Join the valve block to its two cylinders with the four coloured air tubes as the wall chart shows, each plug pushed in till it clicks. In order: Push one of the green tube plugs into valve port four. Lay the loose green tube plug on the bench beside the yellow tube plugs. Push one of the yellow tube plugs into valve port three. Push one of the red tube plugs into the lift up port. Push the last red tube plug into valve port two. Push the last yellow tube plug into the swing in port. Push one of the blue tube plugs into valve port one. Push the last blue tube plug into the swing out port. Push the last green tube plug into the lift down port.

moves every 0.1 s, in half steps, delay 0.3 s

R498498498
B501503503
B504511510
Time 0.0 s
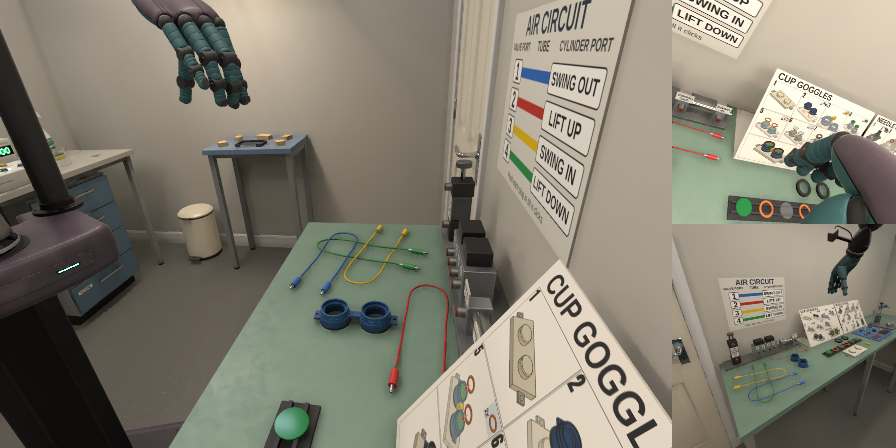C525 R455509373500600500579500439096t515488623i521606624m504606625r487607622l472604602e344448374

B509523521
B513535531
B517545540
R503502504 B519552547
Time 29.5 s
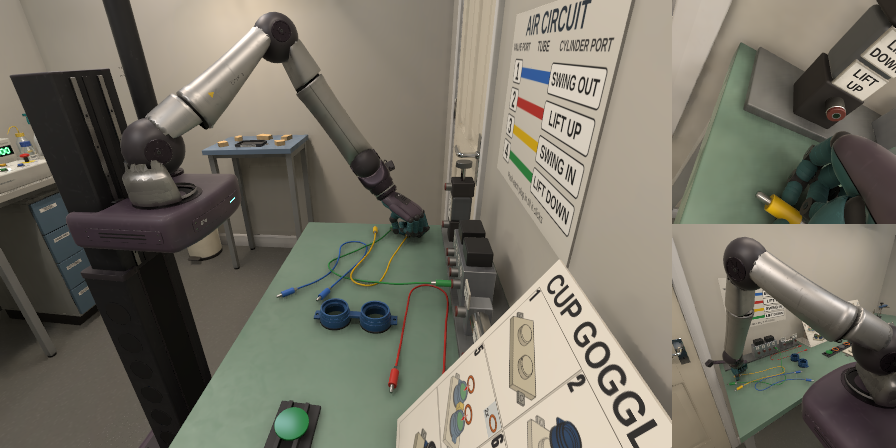C525 R538615464501600502587500451003t518533606i519559607m507544574r490540566l478539560e464489469

R496500501t502514492i503487493m500500497l501500497
R496480499500504500500t501514493i502487494m500500497r500500497l501500497
R495456495500510498500t502514493m500500497r500500497
R494424481499528496500i503487493m500500497r500500497l500500498
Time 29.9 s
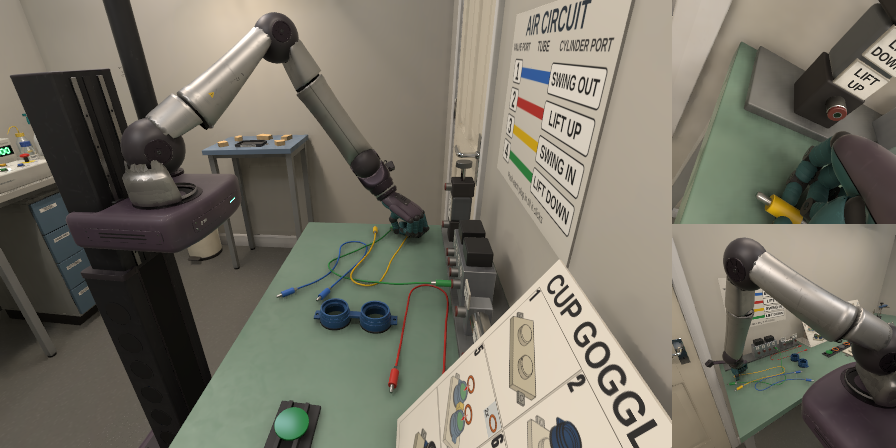C525 R538615464501600502587500451001t518535605i519557606m507544572r490540564l479540558e464489469

R488404462497546495500m500500497r500500497l500500498
R481408428494560493500
R475424399493568493500m500500497r500501497l500501498
R473450375493570493500e494476471
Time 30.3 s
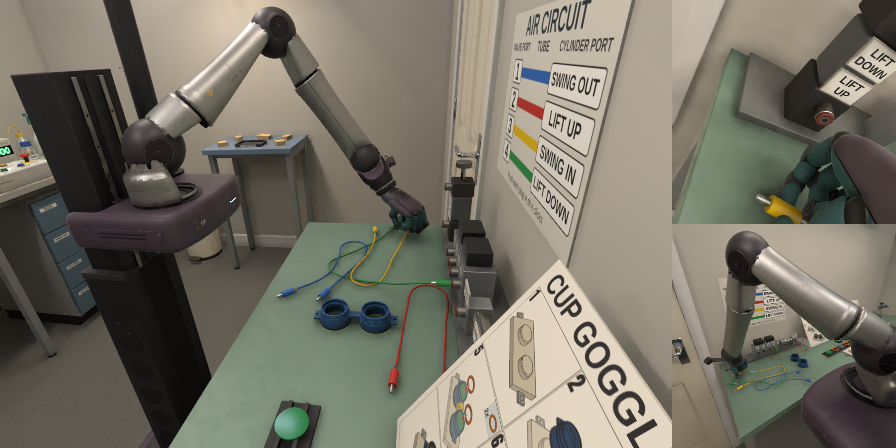C525 R538610463502600501585499447000t518535605i519557607m507544568r490540561l479539555e462486467

R472470361493572493500
R471486355491572494500m500501498r499501499l500501498
R470494353491572496500
R470498353491572496500
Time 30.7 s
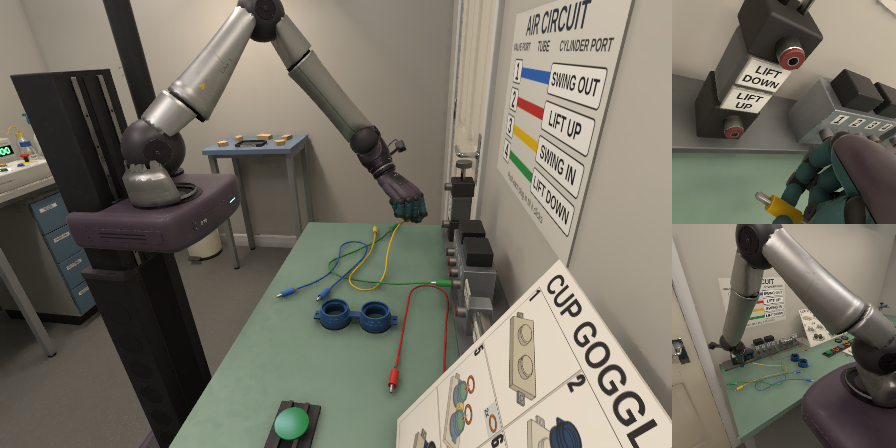C525 R535597450506600497562494422000t518535605i519557607m507544565r490540558l479540553e459478463

R470500353489572496500i503486492r500501499l500501499
R474506360489570498500e545534462
R478514374489570498500e553544461
R497530403490564500500
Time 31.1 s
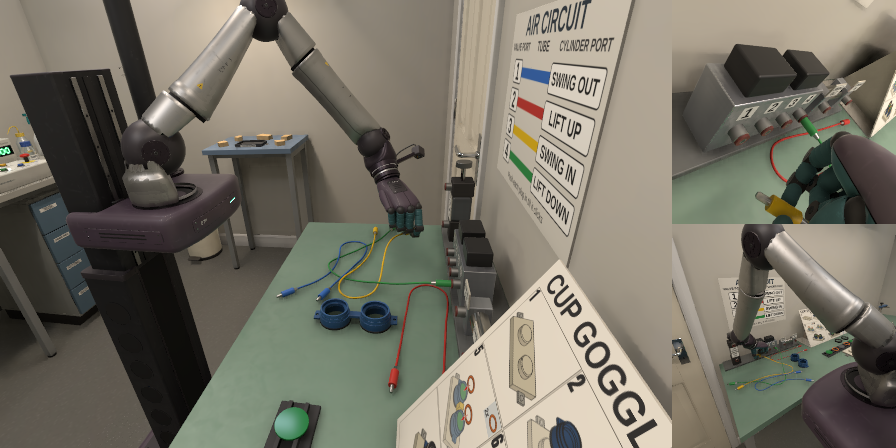C525 R531596427506599490527489404000t518535605i519557607m507545563r490541557l478541551e462479458

R515542434492556500500
R527540464494538501500
R529530480
R520516490
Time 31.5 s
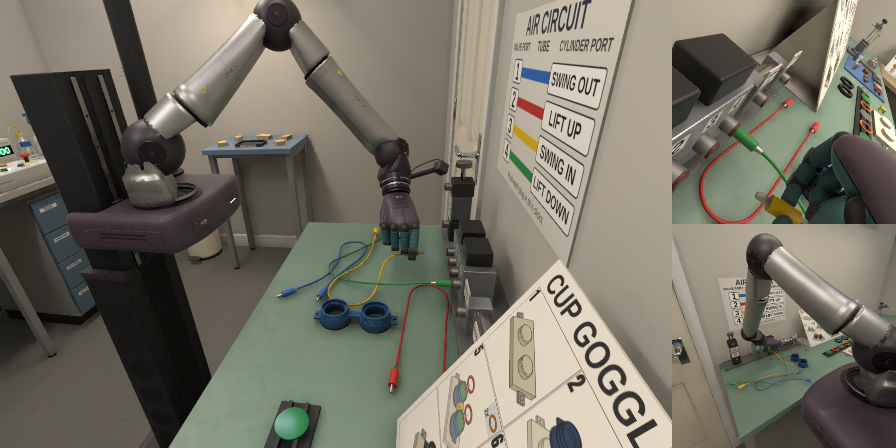C525 R528598407503599483490483402000t518535605i519557607m507545563r490542556l478542551e469485453

hold
hold
hold
R498498498
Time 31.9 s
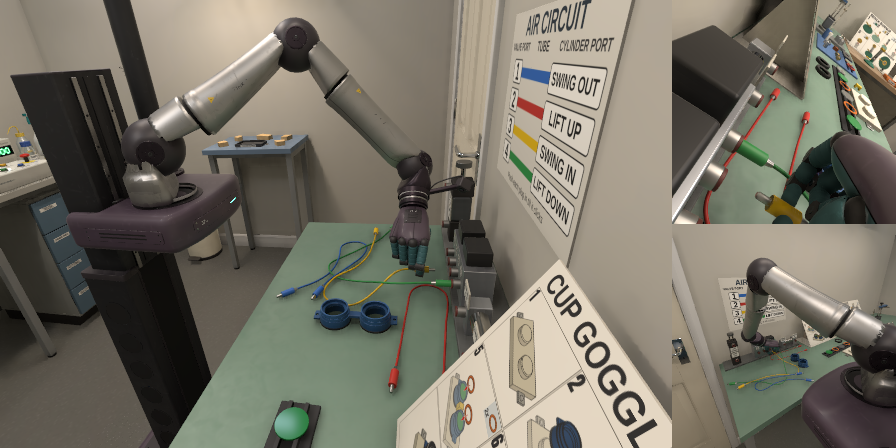C525 R532603402499598480474481405000t518535605i519557607m507545563r490542556l478542551e476495450

hold
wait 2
R510498498500498500500
R520500496500496502500
R527500494500494502500
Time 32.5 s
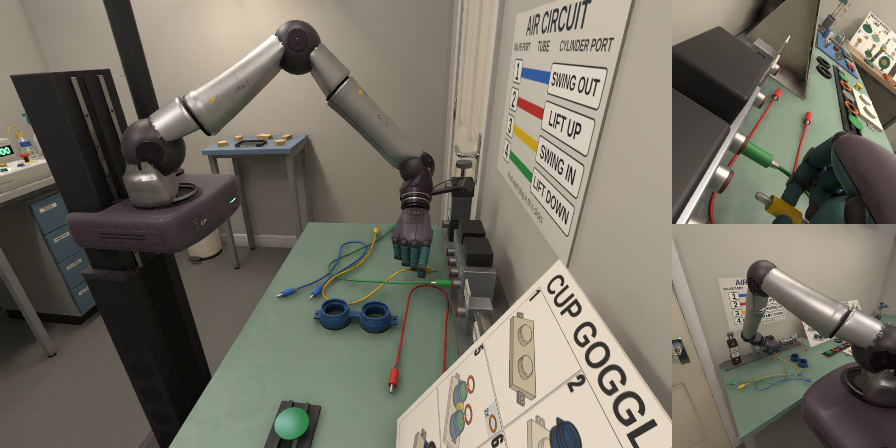C525 R533604402499598480474481405000t518535605i519557607m507545563r490542556l478542551e477495450

R527500494502494502500
R524500495
R518498496
R514498497
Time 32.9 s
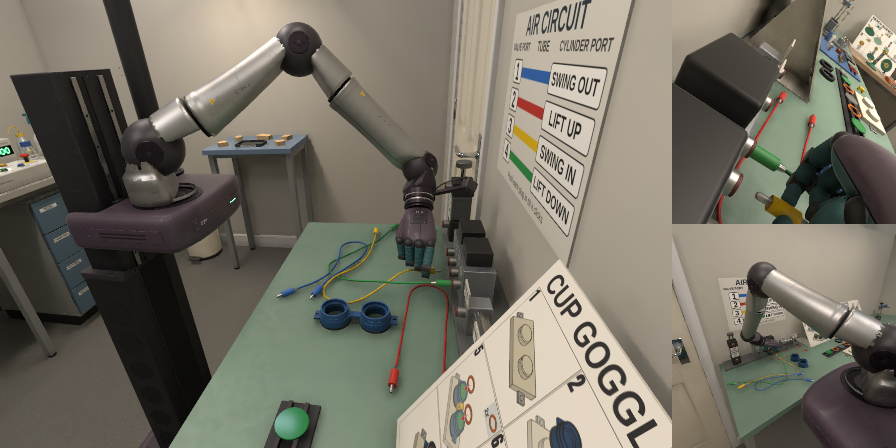C525 R535604402498598480476480405000t518535605i519557607m507545563r490542556l478542551e478497450

R513498495
R514498497
R516498497
R518498498
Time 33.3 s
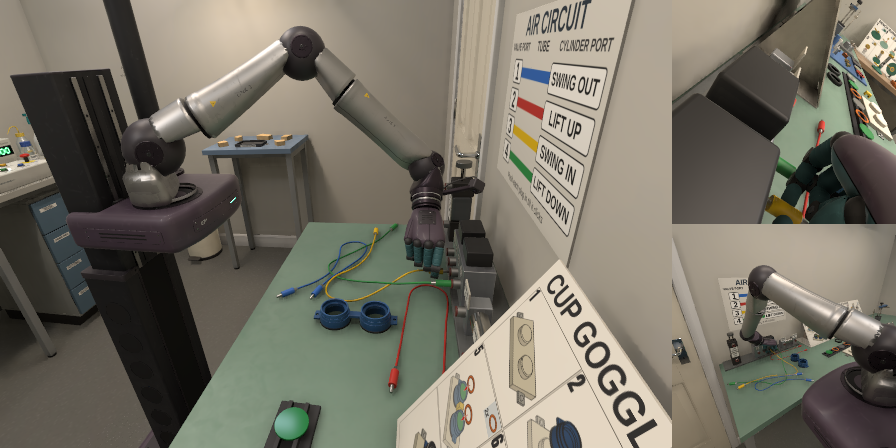C525 R539604401498598481477481404000t518535605i519557607m507545563r490542556l478542551e479498448

R518500498
R520498500
R520498500
Rt503513494i503485490r500501500
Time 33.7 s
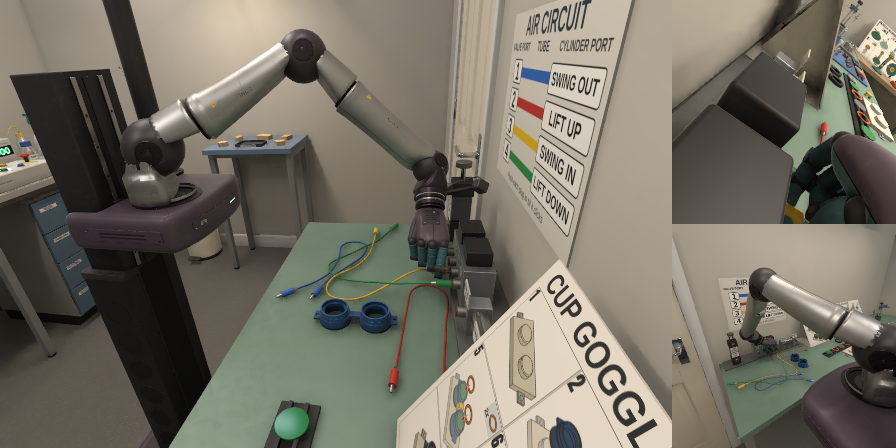C525 R540604401498598481477481405000t517536605i519557607m507545563r490542556l478542551e480500448

hold
hold
hold
R502496500t502507497i501492495
